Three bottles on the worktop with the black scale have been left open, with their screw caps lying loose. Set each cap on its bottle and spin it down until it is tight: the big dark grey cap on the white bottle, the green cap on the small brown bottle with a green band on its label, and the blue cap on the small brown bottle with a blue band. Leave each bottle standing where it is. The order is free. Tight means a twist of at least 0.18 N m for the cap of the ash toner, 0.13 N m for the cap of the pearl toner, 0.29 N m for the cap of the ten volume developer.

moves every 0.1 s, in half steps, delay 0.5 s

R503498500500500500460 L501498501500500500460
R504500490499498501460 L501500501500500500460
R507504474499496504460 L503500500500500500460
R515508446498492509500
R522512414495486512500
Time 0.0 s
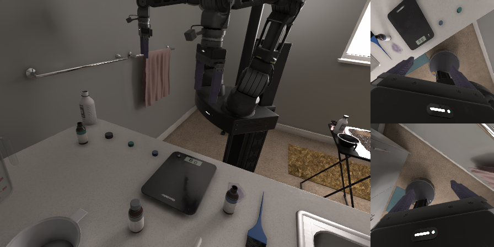C528 R444555553500600500466500594110e528479557 L521555408500600500466500594110e590478456

R527516394492482514500 L501498501500500500460
R530518388491482516500 L500498500500500500460
R531516387491482516460 L500500500500500500464
R534516387491480516466 L501500501
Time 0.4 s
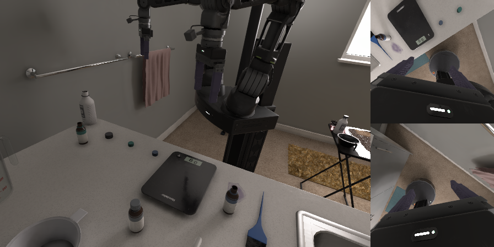C528 R445556549498600499464500593110e530478557 L521555408500600500466500594105e590478456

R538518388489480515500
R541518391488480513500e528500502
R542518392486478515500e521500506
R545518392486480515500e520500502
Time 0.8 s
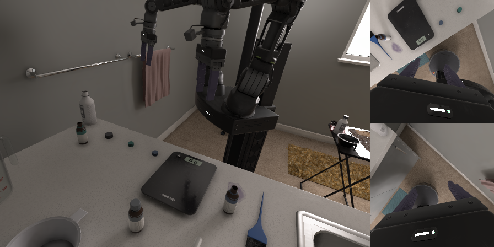C528 R451560526487599493452500588091e539477551 L521555407500600500466500594069e590478455

R548518392486480515500e516502501
R552520393485478513500e511502500
R554520395482478513500
R553518396482478513500
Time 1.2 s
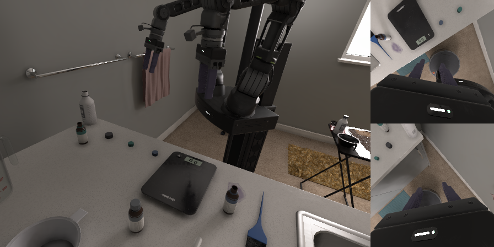C528 R459564500477596483439500579061e547477548 L521555408500600500466500594047e590478455

R554516395483478512500
R555516393482478511500
R557518394482478511500
R555516396482476511500
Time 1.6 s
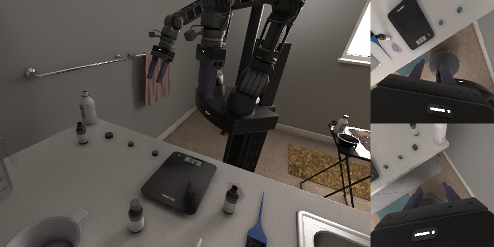C528 R470569476471591470427499568061e551477547 L521555408500600500466500594047e590478455

R557516394481476509500
R558516396479478508500
R561514396478478507500 L494502497500496500500
R564514398478476507500 L483508489500488500500
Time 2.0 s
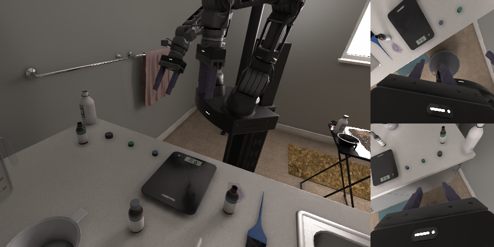C528 R482574452469583454417500556061e551478543 L521555407500600500466500594047e590478455

R567514401478476507500 L462520479500472500500
R571514402478476507500 L441532467500456500500
R575514404478476504500 L431542466499442501500
R580514408476476502500 L434550471499432501500
